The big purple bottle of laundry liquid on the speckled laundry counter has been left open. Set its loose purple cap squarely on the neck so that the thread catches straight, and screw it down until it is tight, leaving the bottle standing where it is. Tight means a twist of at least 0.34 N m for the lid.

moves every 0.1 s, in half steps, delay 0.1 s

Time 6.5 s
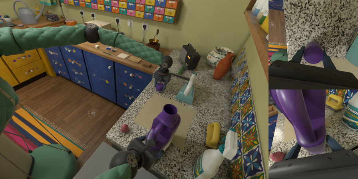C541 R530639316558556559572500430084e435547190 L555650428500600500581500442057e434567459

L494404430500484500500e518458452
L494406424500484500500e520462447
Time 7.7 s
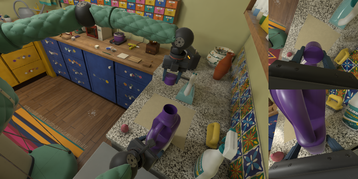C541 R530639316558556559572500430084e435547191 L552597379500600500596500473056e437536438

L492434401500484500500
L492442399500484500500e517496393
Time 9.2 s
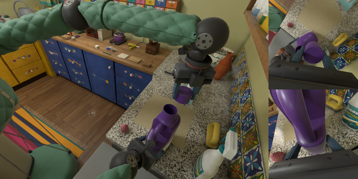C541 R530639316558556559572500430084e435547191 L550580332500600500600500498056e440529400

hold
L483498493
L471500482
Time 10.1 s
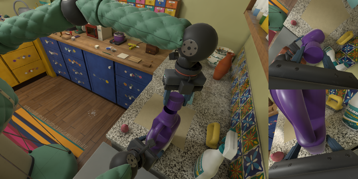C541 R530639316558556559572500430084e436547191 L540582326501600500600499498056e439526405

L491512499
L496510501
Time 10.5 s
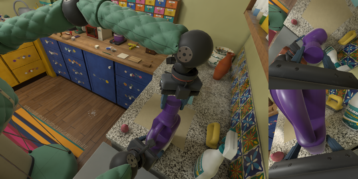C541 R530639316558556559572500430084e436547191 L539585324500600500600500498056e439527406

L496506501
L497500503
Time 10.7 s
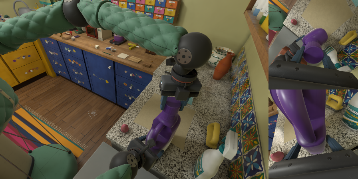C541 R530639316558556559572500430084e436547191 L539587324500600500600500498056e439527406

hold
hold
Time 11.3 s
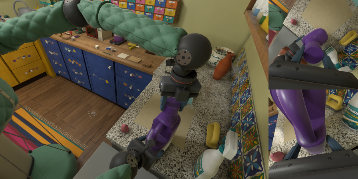C541 R530639316558556559572500430084e436547191 L539587324500600500600500498056e439528406

hold
hold
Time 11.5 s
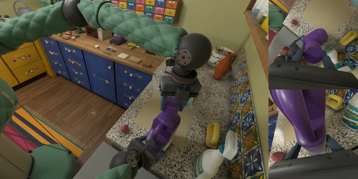C541 R530639316558556559572500430084e435547191 L539587324500600500600500498056e439528406

hold
L497510503
L496522501e510528473
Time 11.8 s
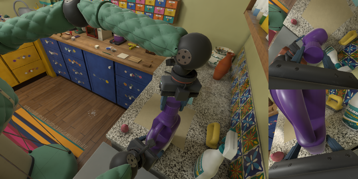C541 R530639316558556559572500430084e436547191 L539587324500600500600500498056e439528406

L496530501e511530475
L496524501
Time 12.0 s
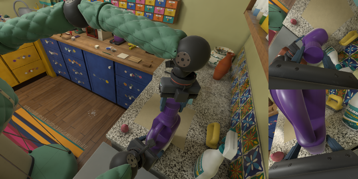C541 R530639316558556559572500430084e436547191 L539589324500600500600500498056e440529406

L497520503
L497514503500504500500
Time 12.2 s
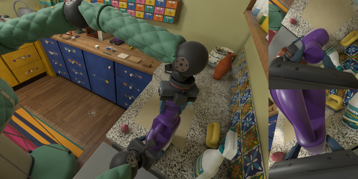C541 R530639316558556559572500430084e436547191 L539592324500600500600500498056e440529406

L496506501500524500500
L496500501500550500500
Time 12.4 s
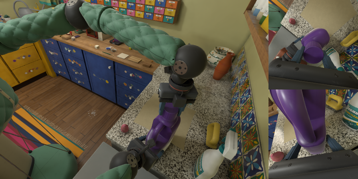C541 R530639316558556559572500430084e436547191 L539594324500600500600500497056e440530407

L496498501498580501500e511534482
L497500503498604501500
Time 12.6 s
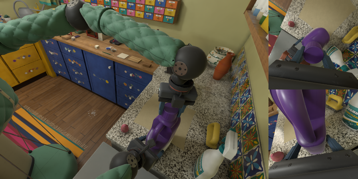C541 R530639316558556560572500430084e436547191 L539594324500600501598500481056e441532407

L497500503498616501500e511536482
L497500503498614501500
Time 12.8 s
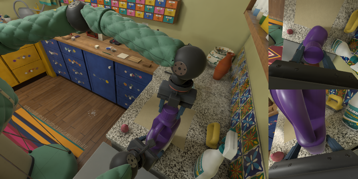C541 R530639316558556560572500430084e436547191 L538594324500600501585500448056e441533408

L497500503498618501500e511536482
L499500503498616501500
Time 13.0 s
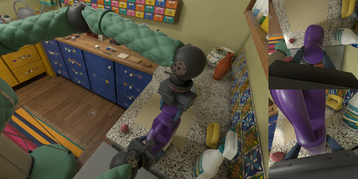C541 R530639316558556560572500430084e436547191 L538594324500600501558500419056e441535408

L499500503498618501500e510536480
L496500501498616501500
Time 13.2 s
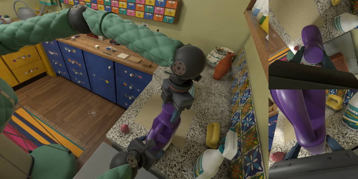C541 R530639316557556560572500430084e436547191 L538594325500600500521500402056e442536409

L496500501498616501500e509534478
R497498503 L498500501500614500500
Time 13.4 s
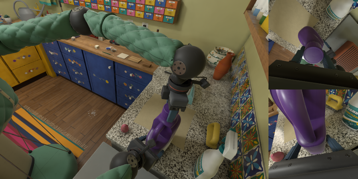C541 R530639316558556560572501430084e436547191 L538594325500600500479500402056e442538410

L498500501500614500500e508530474
L498500501498614501500
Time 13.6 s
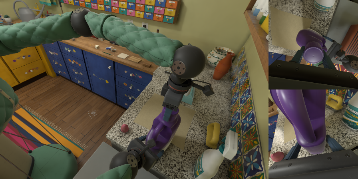C541 R530639316558556559572501430084e435547191 L538594325500600500442500418056e443540410

L498500501500618500500e508530474
L498500501500618500500
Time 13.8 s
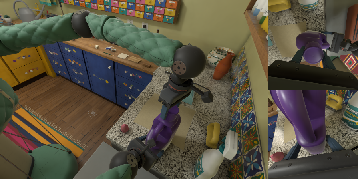C541 R530639316558556559571501430084e435547191 L539595325500600500415500447056e443541410

L496500499500618500500e508526472
L496500499500616500500
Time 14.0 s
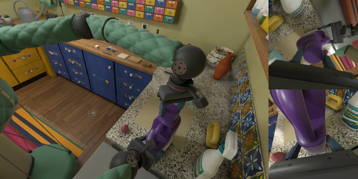C541 R530639316558556559571501430084e435547191 L539595325500600500401500486056e443543410

L496500499500616500500e507524470
L497500499500618500500
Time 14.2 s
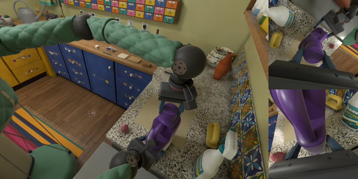C541 R530639316558556559571500430084e435547191 L539595325500600500403500526056e443544411

L495500497500618500500e505522471
L495500497500614500500
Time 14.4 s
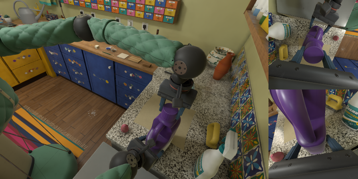C541 R530639316558556559571500430084e435547191 L539595325499600500422500563056e444545411

L495500497500596500500
L495500497500578500500e505522471
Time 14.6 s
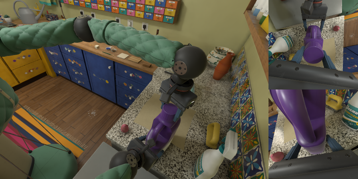C541 R530639316558556559571500430084e435547191 L539595325499600500453500588056e444546410

L495500497499554498500
L493500498499538498500
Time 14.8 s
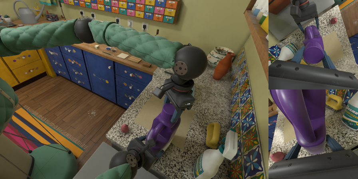C541 R530639316558556559571500430084e435547191 L539595325499600500479500598056e444547410

L494500500500522500500
hold
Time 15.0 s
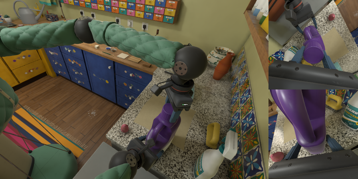C541 R530639316558556559571500430084e435547191 L539595325500600500491500600056e444547410

hold
R499498503 L494500500
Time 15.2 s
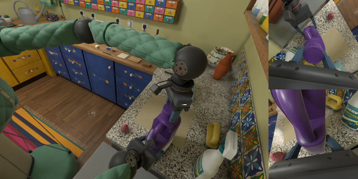C541 R530639316558556559571500430084e435547191 L539595325499600500494500600056e444547410

R496496501500500500500 L495496504500500500500
hold
hold
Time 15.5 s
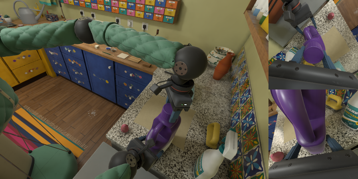C541 R530639316558556559571500429084e435547191 L539595325499600500494500600056e444547410

hold
hold
hold
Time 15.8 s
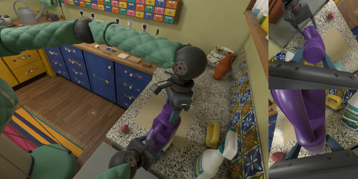C541 R530639316558556559571500429084e435547191 L539595325500600500494500600056e444547411

hold
hold
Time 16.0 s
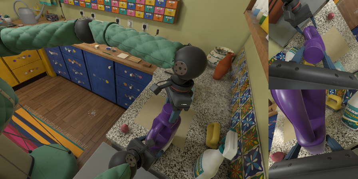C541 R530639316558556559571500429084e435547190 L539595325500600500494500600056e444547411

R496496501500500500525 L494496502500500500524
hold
hold
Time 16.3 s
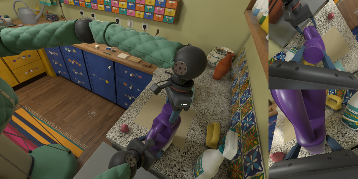C541 R530639316558556558571500429090e435547190 L539595325500600500494500600062e444547411

hold
hold
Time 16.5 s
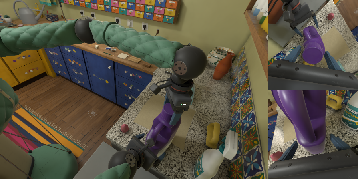C541 R530639316558556559571500429109e435547190 L539595325499600500494500600080e444547411

R492490494500498500500 L496486501500502500500
R482480485 L496466499502504499500
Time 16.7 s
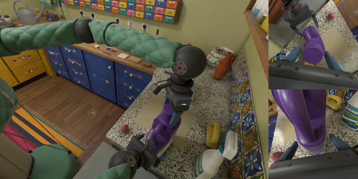C541 R529639316558556559571500430109e435547190 L539595325499600500494500600080e444547411

R469466470 L492440501
R456456458 L487420504
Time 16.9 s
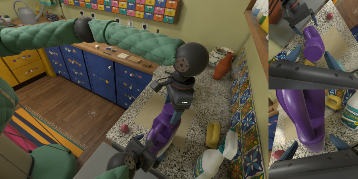C541 R528637314558556559572500430109e433546189 L539591325500600500496499600080e444546410

R450448451 L470422518e493470498
R450448451 L448438534e489474537
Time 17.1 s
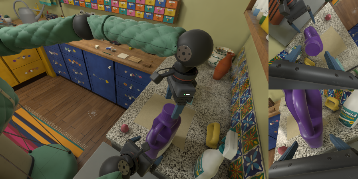C541 R523632309558556559572500430109e428543185 L538583325500600501496499600080e443542410

R457456460 L445460544e491488549
R469468470 L455476536498500501500e495500535
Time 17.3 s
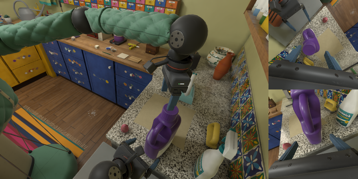C541 R518627304558556559572500430109e422539181 L532577329500600501496499600080e442538416

R484482484 L473488520
R493492492
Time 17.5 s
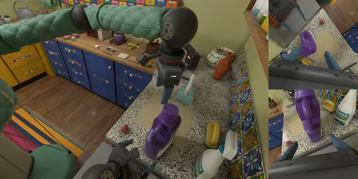C541 R515624301558556559572500430109e417536178 L528575332500600500496500600080e440537423

hold
hold
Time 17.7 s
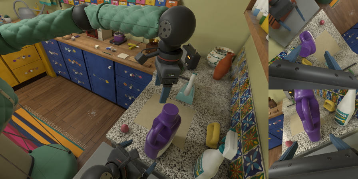C541 R515624300558556559572500430109e416535178 L528575332500600500496500600080e440536424

hold
hold
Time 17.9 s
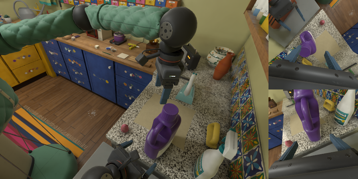C541 R515625300558556559571500430109e415534178 L528575332500600500496500600080e440536424

hold
R497494503 L496496506
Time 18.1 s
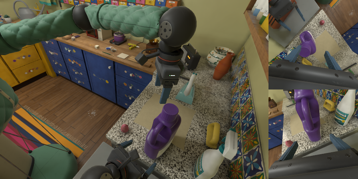C541 R515624300558556559572500430109e415534178 L528575332500600500496500600080e440536424

L496498506
R496494501
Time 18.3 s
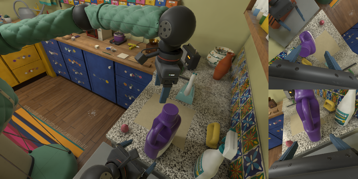C541 R515624301558556559572500430109e416534178 L527575333500600500496500600080e440536424

R496496501
hold
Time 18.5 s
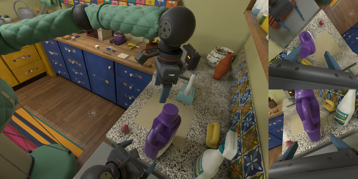C541 R515624301558556559572500430109e415534178 L527575333500600500496500600080e440536425

hold
hold
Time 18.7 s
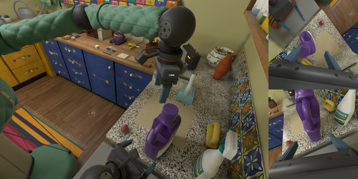C541 R515624301558556559572500430109e415534178 L527575333500600500496500600080e440536425

hold
hold
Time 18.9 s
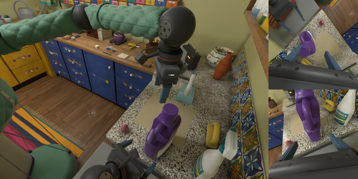C541 R515624301558556559572500430109e415534178 L527575333500600500496500600080e440536425

hold
hold
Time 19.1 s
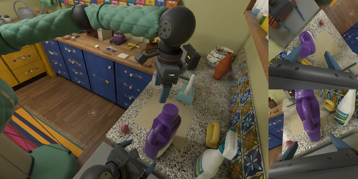C541 R515624301558556559572500430109e415534178 L527575333500600500496500600080e440536425

done
